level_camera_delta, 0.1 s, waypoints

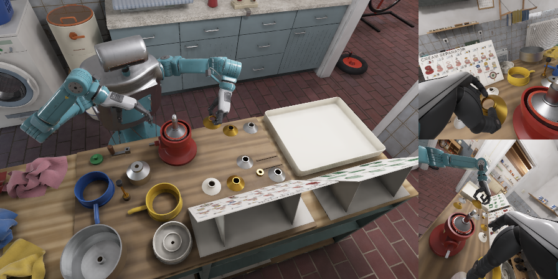R -251 672 611, 17 99 -1, 98 -17 -5, 96, tips 15 -12 123, 21 106 124, 4 106 125. L 40 747 688, -47 87 -15, -30 0 96, 19, tips 17 -23 107, 17 -69 108, 6 -45 63. Base. Camera 1767, 3 79 61, 100 -4 0

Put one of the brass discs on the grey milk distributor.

R500500499t500500500i500500500 L420437490500500500485t500496499i501507497m500500500
